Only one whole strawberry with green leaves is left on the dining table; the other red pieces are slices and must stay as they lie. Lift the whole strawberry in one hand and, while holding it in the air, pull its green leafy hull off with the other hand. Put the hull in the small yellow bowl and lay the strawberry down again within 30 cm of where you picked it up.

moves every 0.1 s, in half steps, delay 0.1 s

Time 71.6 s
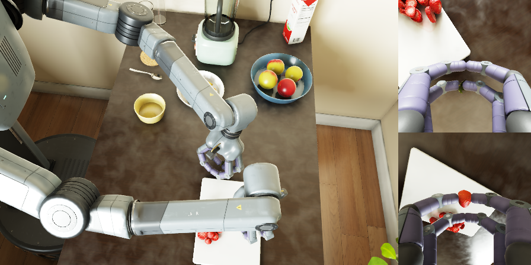C559 R539751324502600495539495408019t523481656i522519656m478507657r478493657e432692315 L518761371481596479426500567000t522510656i522494656m478482656r478505656e453693462

Ri503492496 L500484500
Ri503492496
Ri503492496
Ri503492496
Ri503492496 L498498500
Ri503492496 L491484507498494502500
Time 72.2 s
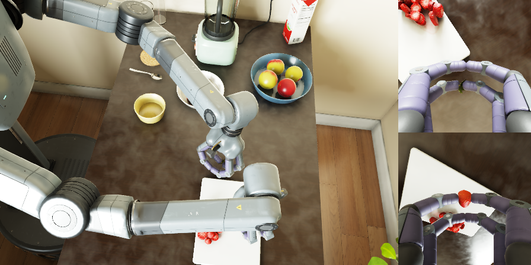C559 R539751324502600495539495408019t523481656i522519656m478507657r478493657e432692315 L518758371481596479426500567000t522510656i522494656m478482656r478505656e453692462

Ri503492496 L483466518496486501500t500499499
Ri503492496 L466450538496480501500
Ri503492496 L448442551495476503500
Ri503492496 L437446562495474503500e478502612
Ri503492496 L430454565497476504500e470498611
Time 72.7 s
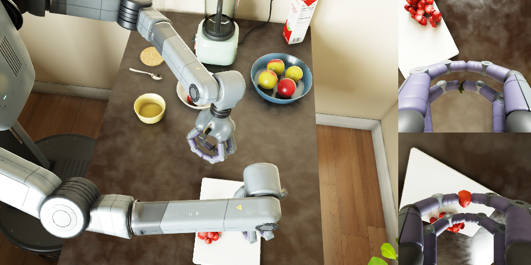C559 R539751324502600495539495408019t523481656i522519656m478507657r478493657e433692315 L509747380484595473416502554000t522510656i522494656m478482656r478505656e452693478

Ri503492496 L426464566497478504500
Ri503492496 L426470568497478504500
Ri503492496 L425478570497478504500i500502499
Ri503492496 L425482572497480504500
Ri503492496 L423490572497480504500
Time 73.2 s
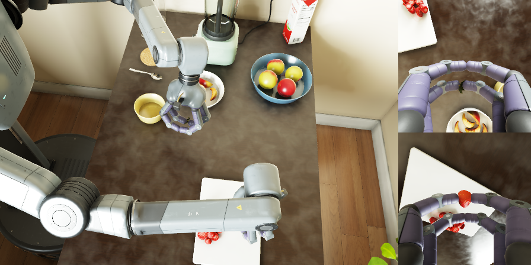C559 R539751324501600495539495408019t523481656i522519656m478507657r478493657e433692315 L489738398490594467406502534000t522510656i522494656m478482656r478505656e440693508

Ri503492496 L421498572497478504500
Ri503492496 L424508570497478504500e423474588
Ri503492496 L426518568497476506500
Ri503492496 L431532563497476506500
Ri503492496 L438546556497480504500
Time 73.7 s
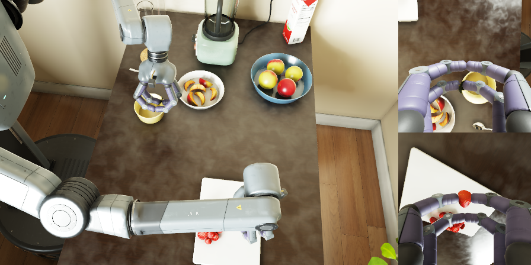C559 R539751324502600495539495408019t523481656i522519656m478507657r478493657e433692315 L469740417496593463401501512000t522510656i522494656m478482656r478505656e419688532

Ri503492496 L456552540500488502500
Ri503492496 L474554525
Ri503492496 L488548510
Ri503492496 L495536503500500500500
Ri503492496 L498518502
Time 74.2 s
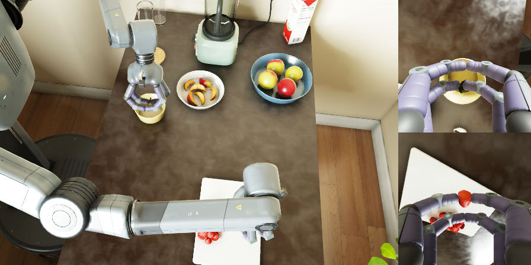C559 R539751324502600495539495408019t523481656i522519656m478507657r478493657e432692315 L460753424498593462400500505000t522510656i522494656m478482656r478505656e405684542

R498498500i503492496 L498506502
Ri504492496
Ri504492496
Ri504492496 Li500501499
Ri504492496 Lt500504500i500496500m500500499r500503500
Ri504492496 Lt500513500i500484500m500494500r500514500
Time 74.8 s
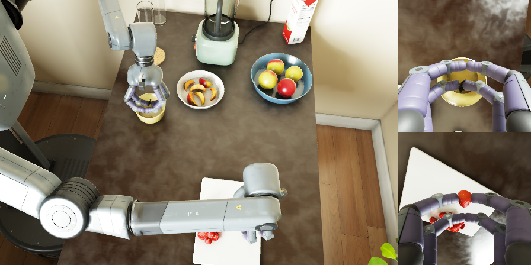C559 R539751324502600495539495408019t523481656i522519656m478507657r478493657e432692315 L460755424498592462400500505000t522510656i522494656m478482656r478505656e405685542

Ri504492496 Lt500519501i500477501m500489501r500522500
Ri504492496 Lt500516501i500480501m500489501r500520500
Ri504492496 Lt500508500i500488500
R500500502i504492496 Lm500497500
R499504508i504492496 Lr500502500
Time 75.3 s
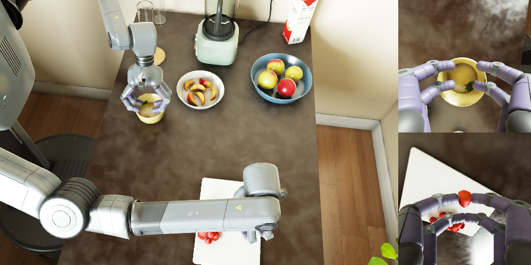C559 R539751324502600495539495408019t523481656i522519656m478507657r478493657e432692315 L460755424498592462400500505040t522530657i522471656m478471656r478527656e405685542

R496512516i504492496
R493520523i504492496 Lt500499500i500501500
R492526527i504492496
R494530525i504492496
R495530520i504492496
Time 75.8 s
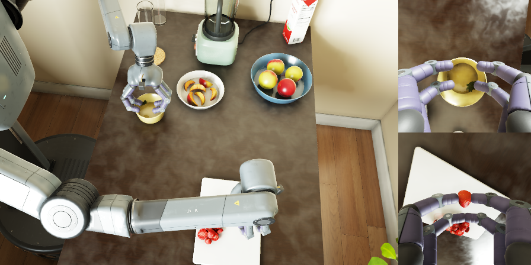C559 R538755329502600495539495408019t523481656i522519656m478507657r478493657e432695316 L460755424498592462400500505041t522530656i522470656m478470656r478529656e405685542

R496530514i504492496
R497528510i504492496
R499522506i504492496
R500518502i504492496
R500514500i504492496
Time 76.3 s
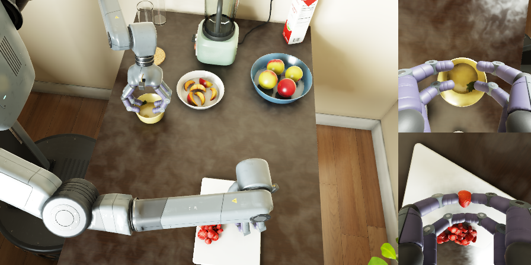C559 R537763332502600495539495408019t523481656i522519656m478507657r478493657e431698317 L460755424498593462400500505040t522530656i522470656m478470656r478529656e405685542

R498510500i504492496
R498506500i504492496
Rt499506497i504491496m500490494r500510494
Rt499507496i504490495m500489493r500511493
Rt500508495i504488494m500487492r500513492
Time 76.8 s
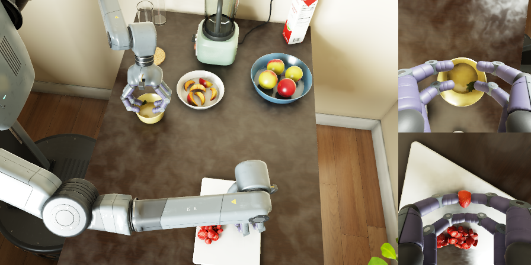C559 R537765333502600495539495408018t522481656i522519656m478507657r478493657e431699317 L460755424498592462400500505040t522530656i522470656m478470656r478529656e405685542

Rt500509495i504486493m500485490r500515490
Rt500510495i504485492m500484489r500516489 L506494499500506500500
Rt500510495i504484492m500483489r500517489 L513490496502514500500
Rt500509495i504485493m500484490r500516490 L519490495504524501500
Ri504485492r500516489 L523494493504532501500t500502500i500498500m500498500r500503500
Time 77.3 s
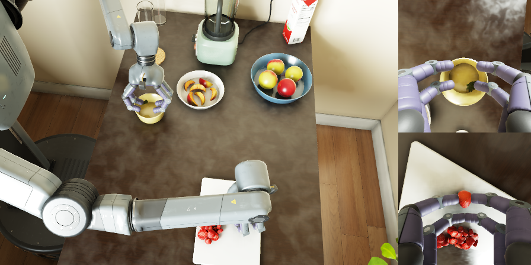C559 R537765333502600495539495408017t522482655i522519655m478507656r478493657e431699317 L461754424496593463400500510040t522530656i522470656m478470656r478529656e407685541

Rt500510495i504484492m500483489r500517489 L525500493504532499500
Ri504484492 L525500493504528499500t500503500i500497500m500497500r500503500
Ri504484492 L519500495502520500500t500503502i500496502m500496502r500503502
Ri504484492 L515500496502512500500t500502501i500497501m500498501r500502501
Ri504484492 L510500497t500504505i500495506m500495506r500505506
